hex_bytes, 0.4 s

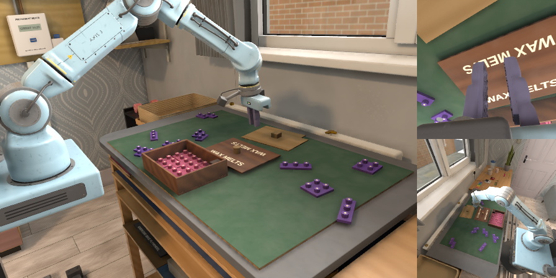R 113 336 983, 7 100 3, 44 -1 -90, 17. Base. Camera 431, -3 37 93, 100 8 0

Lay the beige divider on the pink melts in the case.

B476EA936825751595C38800800800
